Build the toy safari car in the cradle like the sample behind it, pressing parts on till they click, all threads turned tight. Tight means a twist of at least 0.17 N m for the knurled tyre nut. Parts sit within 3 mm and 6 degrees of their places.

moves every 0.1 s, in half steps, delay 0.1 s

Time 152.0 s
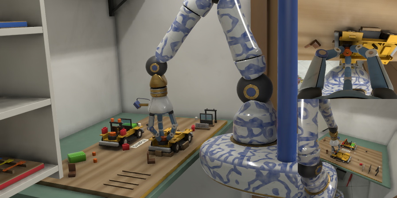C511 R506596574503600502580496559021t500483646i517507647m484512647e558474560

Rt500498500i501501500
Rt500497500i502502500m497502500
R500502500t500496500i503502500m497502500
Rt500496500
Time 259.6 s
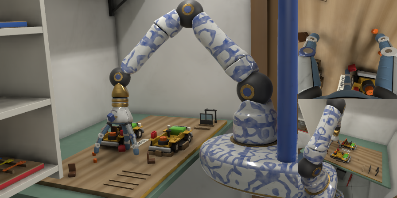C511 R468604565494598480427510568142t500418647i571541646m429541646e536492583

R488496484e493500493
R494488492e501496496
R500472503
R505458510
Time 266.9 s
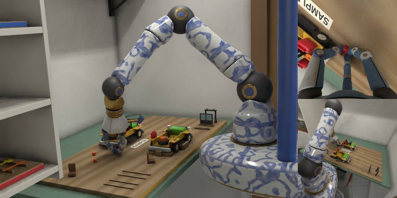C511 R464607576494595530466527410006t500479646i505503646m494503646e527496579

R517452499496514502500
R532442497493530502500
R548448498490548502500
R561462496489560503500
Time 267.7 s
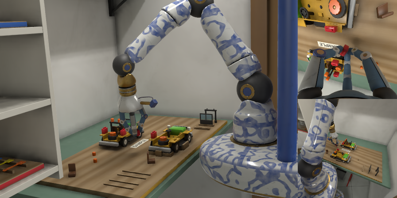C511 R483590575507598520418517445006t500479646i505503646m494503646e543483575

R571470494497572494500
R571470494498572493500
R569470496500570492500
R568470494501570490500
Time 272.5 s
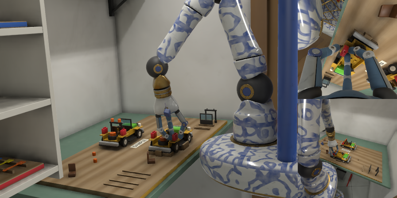C511 R515595571517598508413511548019t500470646i510506646m490506647e559474565

R499500501492500488500
R497500503492500488500
R500500503492500488500
R500500503493500490500
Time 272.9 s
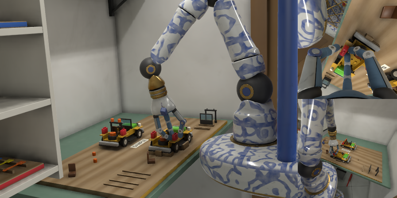C511 R514595571525597503415521548020t500470646i510506646m490506647e555476569

hold
R500500500499500499500
hold
hold
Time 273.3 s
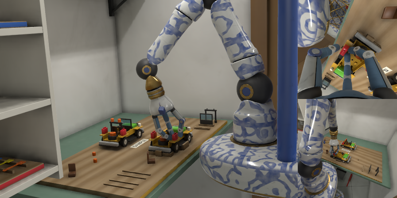C511 R515595572529596499416526547020t500470646i510506646m490506647e553477571

Rt500502500i498499500m503498500
Rt500504500i496498500m505497500
hold
Rt500504501i496497500m505497500
Rt500504500i496497499m504498499
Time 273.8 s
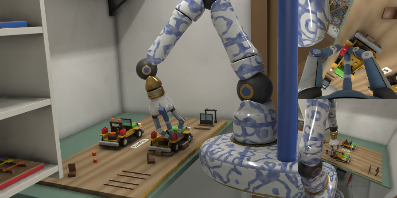C511 R515595572530596500416526547014t500473646i508505647m493504647e553477571

Rt500504500i496498499
Rt500501500i498499499
Rt500515493i480489485m521488484
Rt500530483i465480465m536479464
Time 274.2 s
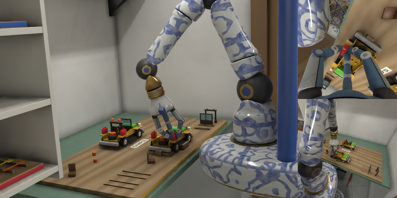C511 R515595572530596500416526547011t500476647i507504648m494504648e553477571

Rt500538473i458476447m543475445
R500506500t500536476i458477449m542476447
R500512500t500534477e492508514
R500518500
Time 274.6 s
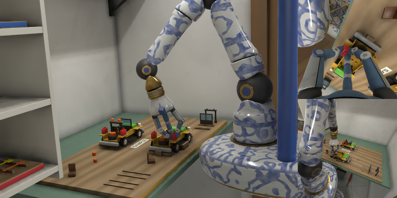C511 R515596572530596500416526547004t500481644i505503646m496503646e553478571

R500524500
R501530499i459477450
R501534499m541476448
Rt500535477m541477449
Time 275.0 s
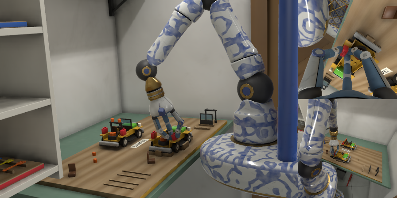C511 R514596572530596500416526547004t500479644i505501645m496502646e552478573

R504532498i459479452
Rm542478450
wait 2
R506522497
R506512497
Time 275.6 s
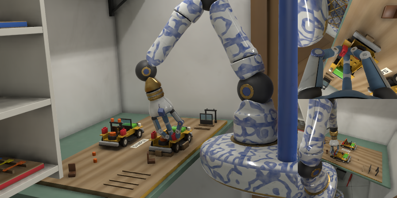C511 R514597572530595500416526547005t500478644i505500645m496500645e552479573

R504502498
R503494497
R503494497i459478451
Ri459477450m541476448
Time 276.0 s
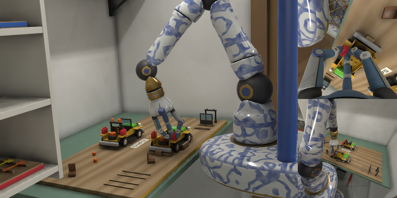C511 R514596572530596500416526547004t500480644i505502646m496502646e553478572

R501498499
hold
hold
R501502499t500519490i475486479m526485478
R504506498t500500501i499500500m501500500
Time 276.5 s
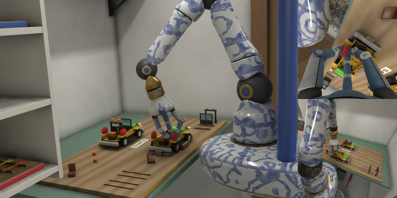C511 R514596572529596500416526547004t500480644i505502646m496502646e553478572

Rt500499500i501500500m499500500
Rt500499500i501500500m499500500
Rt500499498i501500499m499500499
Rt500499499i502501500m499501499
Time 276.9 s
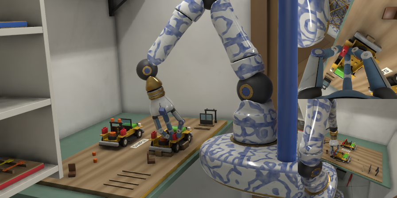C511 R515596572529596500416526547009t500476645i506503646m494504647e553478572

Rt500491500i511506500m490506499
Rt500486501i517510501m484509500
Rt500488502i520511502
Rt500496501i519511502
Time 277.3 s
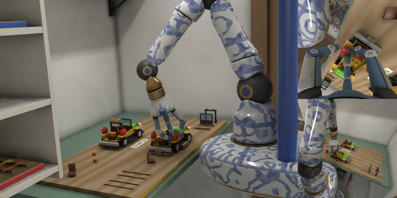C511 R515596571530596500416526547029t500466645i513507644m484509646e553478572

Rt500502501i517510503
Rt500505500i515509503
Rt500505500i506505502
Rt500505500i501502501
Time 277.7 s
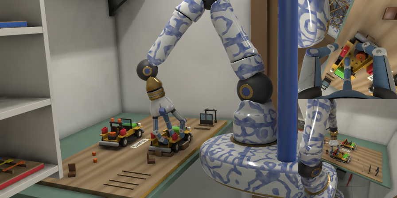C511 R515596571530596499416526547047t500467646i530517646m477513646e553478572

Rt500504500i495498500
Rt500504500i493497500
Ri492496500
Ri493497499
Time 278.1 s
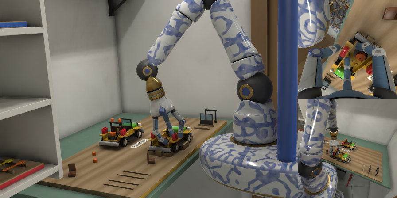C511 R515596571530596499416526547041t500472646i527515647m477513646e553478572

Ri494498499
R500498500
R500490500
R500480500
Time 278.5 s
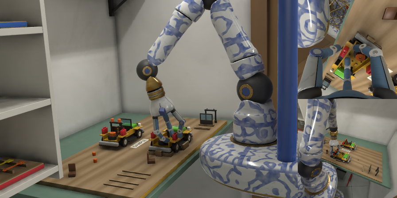C511 R515596571530596499416526547036t500473646i521513646m477513646e553478572

R500464500i501500500
R500452500i502500500
R501456499
R500470500i502501500
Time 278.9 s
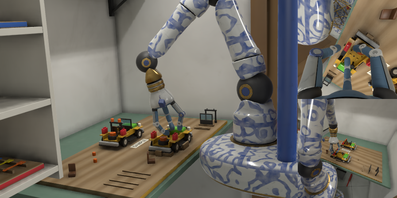C511 R515588571529596500416526547037t500473646i522513646m477513646e557475569

R500486500
hold
R500500500
hold
hold
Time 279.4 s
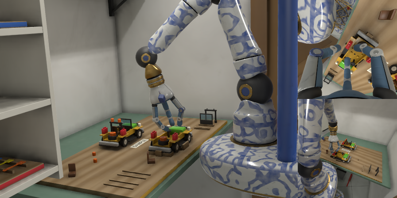C511 R515585571530596500416526547038t500473646i523514646m477513646e560474567

hold
Rt500519500i487492501m514492501
hold
Rt500516500i485491500m514492500
hold
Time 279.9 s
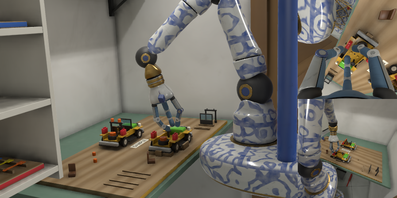C511 R515585571530596500416526547017t500486647i516509648m485508648e560474567

hold
hold
hold
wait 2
R503502500500500506500
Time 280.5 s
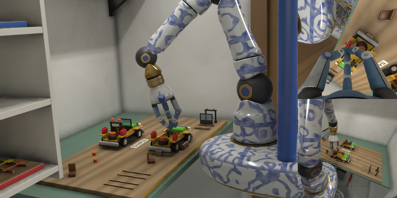C511 R515585571530596500416526547002t500492647i508504647m492504647e560474567

R503506500501500514500
R506508500501500520500
R507508498501500523500
R507508498501502525500
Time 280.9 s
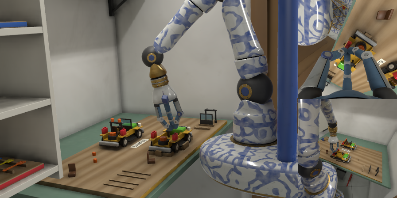C511 R515587571520598500413517547002t500492647i508504647m492504647e563473564

R508510497500502524500
R507510498501500523500
R506512500501500520500
R503516500500500511500
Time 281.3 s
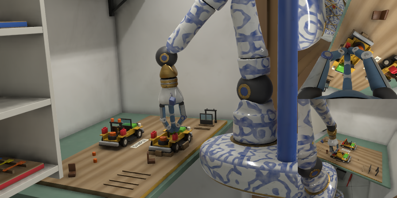C511 R516589571503600500412502547002t500492647i508504647m492504647e571471556

R501520499
R500522500m501499499
R501526499m502500499
Rt500502499i498501500m503500500
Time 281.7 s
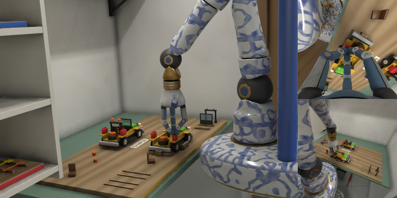C511 R516591571499600501412499547002t500491647i507503646m492504646e572470556

R504524498499500499500t500504499m504500501
Rt500505498i498502501m505501501
Rt500506498i498503502m505501502
R501526499t500507497i497503502m505502502
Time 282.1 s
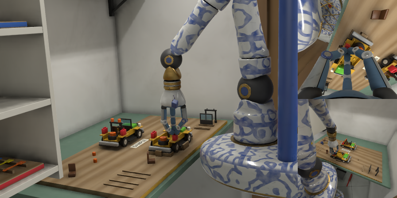C511 R516591571499600501412498547001t500491647i508504646m493504646e572470556

hold
R501530499
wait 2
R501524499t500501499i499501499m499501499
R501514499t500502498i499502498m499502498
R501498499i498502498m498502498
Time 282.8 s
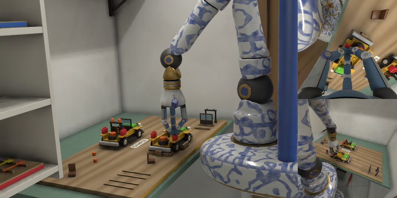C511 R516591571499600501412499547001t500491647i507504647m493504647e572470555

R501480499t500504498i498502499m499502499
R501472499i499500500
R501476499t500501501i500499501m501499501
R500488500t500499501
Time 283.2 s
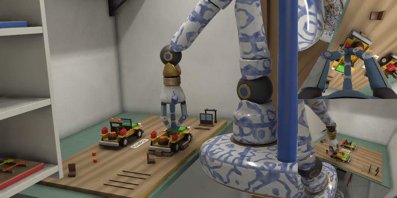C511 R517587571499600500412499547002t500493645i507506646m491506645e574470552

R499496501m502498501
hold
R500500500i500499500
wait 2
Rt500484500i504502500m496502500
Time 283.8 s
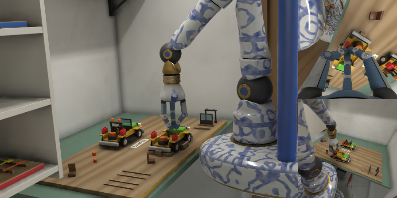C511 R517586571500600500412500547002t500492647i508505647m492505647e575470552

hold
Rt500486500
Ri502501500
hold
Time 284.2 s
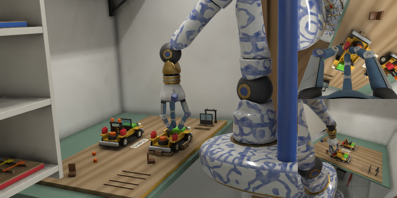C511 R517586571500600500412500547017t500476647i511507647m489506647e575470552

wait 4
R500488500
R494478497500496500500
R475482488500480500500
R451494477500464500500
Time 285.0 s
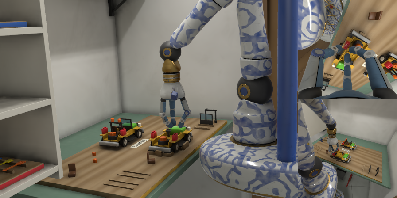C511 R516584571500600500411499546018t500475647i512507647m489507647e576470550

R429506468500448500500
R416512461500438500500
R410516459500434500500
R409518457500434500500
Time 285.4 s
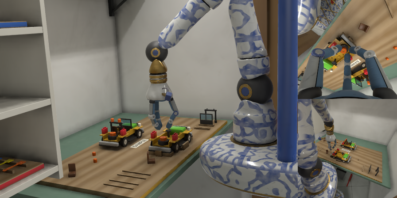C511 R503584564500600500401500513018t500475647i512507647m489507647e567471559

R410518456500432503500e419536553
R409518454500432503500
R409516457499432501500
R408518456499432501500
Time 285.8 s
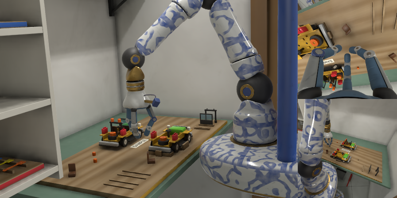C511 R484588555500600501406500465018t500475647i512507647m489507647e549479570

R409518457500434503500
R410516456500434503500
R409516457501432501500
R409518457501432501500
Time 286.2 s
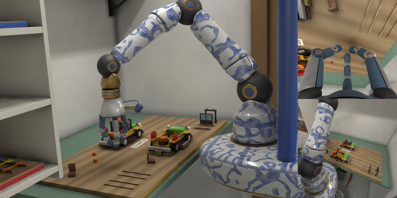C511 R465591545500600500434500425018t500475647i512507647m489507647e531491573

R409518454499432501500
R410516456499432501500
R416514461500438503500
R425512464500444503500
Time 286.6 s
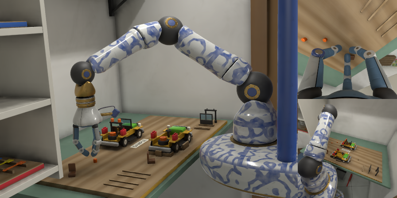C511 R446595536500600500477500403018t500475647i512507647m489507647e515506570

R446508473500458503500
R467506483500474503500
R484502494
hold
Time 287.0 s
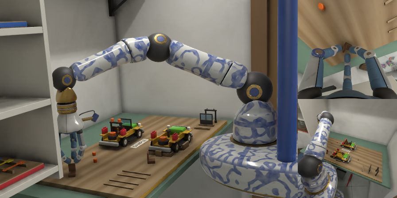C511 R434597530499600500508500400018t500475647i512507647m489507647e507518563

hold
R501498501500500500500
hold
hold
R499506499
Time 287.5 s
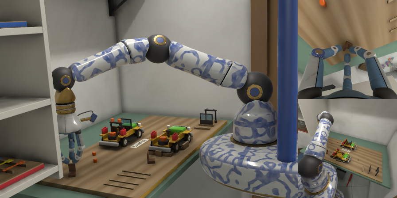C511 R433597530499600500509500400018t500475647i512507647m489507647e507518563

R499516499499502499500
R499524499
R500528500
R501526499
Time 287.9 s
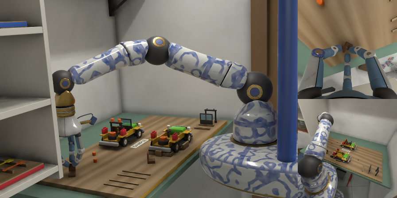C511 R433600529500600500508500400018t500475647i512507647m489507647e506520563

R501520499
R500510500
hold
hold
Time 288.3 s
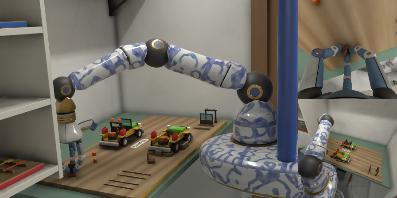C511 R433604529500600500508500400018t500475647i512507647m489507647e505522563

hold
Rt500506500i495497500m505497500
hold
Rm505497500
Rt500506500i495497500m505497500
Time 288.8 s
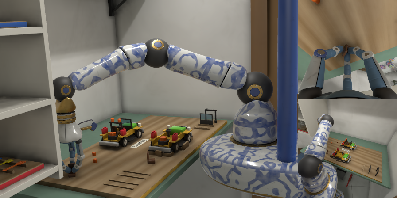C511 R433604529500600500508500400010t500480647i508505647m492505647e505522563

Rt500505500
Rt500506500i496498499
Rt500503498i494497496m506497496
Rt500509495i486492491m514492491
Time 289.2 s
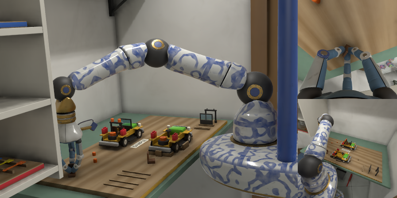C511 R433604529500600500508500400005t500484648i507504648m494503648e505522563

Rt500515492i480488485m521488485
Rt500516492i478488484m522488484
Rm522488484
hold
Rt500515492
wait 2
R501486501
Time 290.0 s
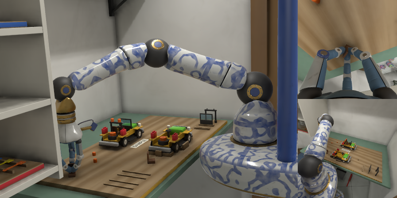C511 R433604529500600500508500400001t500485646i506502647m495502647e505522563

R504470501500504500500
R514456508500518500500
R528452517501534499500e524460522
R541464527501550499500e532452530
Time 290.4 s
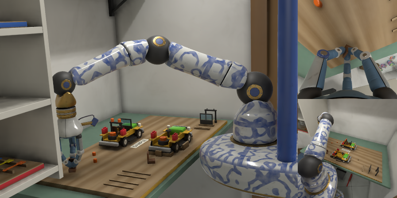C511 R434599530499600500502500400001t500485646i506502647m495502647e507518564

R551480533499564499500
R555488534499570499500
R557488536501572499500
R555490534501572499500
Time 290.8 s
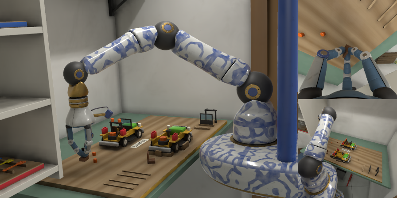C511 R444594536500600499461499408001t500485646i506502647m495502647e515507570

R555490534501570499500
R554490536500570497500
R554490536500572497500
R555490534500572500500
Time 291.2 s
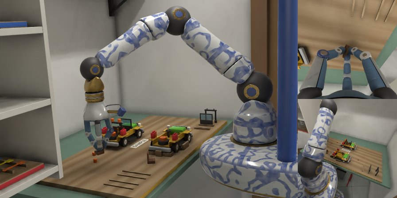C511 R456592544500600500420500440001t500485646i506502647m495502647e525496571

R555488534500570500500
R555488534501570499500
R555490534500572497500
R555490534501570499500
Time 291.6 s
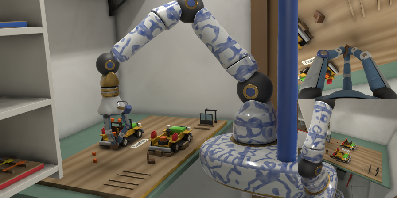C511 R467590551500600500401500487001t500485646i506502647m495502647e535486570

R555490534501570499500
R555490534501570499500
R555490534500572500500
R555490534500572500500
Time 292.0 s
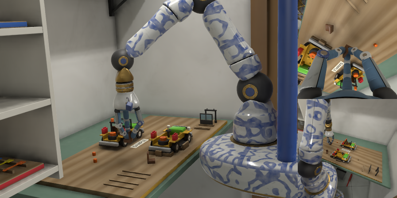C511 R479588558500600500408500538001t500485646i506502647m495502647e546480567

R555490534500570497500
R555490534500570497500
R555490534501570499500
R555490534501570499500
